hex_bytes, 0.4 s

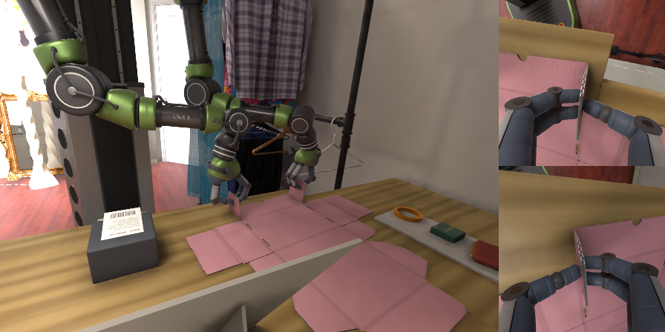R -29 332 637, 28 95 13, 81 -30 50, 0, tips 0 -9 129, 12 8 130, -12 8 130. L 179 333 763, -20 97 -12, 83 24 50, 0, tips 0 9 130, 12 -8 131, -12 -8 131. Base. Camera 1174, 1 32 95, 100 -4 0

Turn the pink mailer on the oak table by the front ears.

7F47FE7FB800800800FF48008177EB8007E47F08007E47F080F7EF8038047FF7E4FFF8007BF7D980083F7E280082C7EB800800800
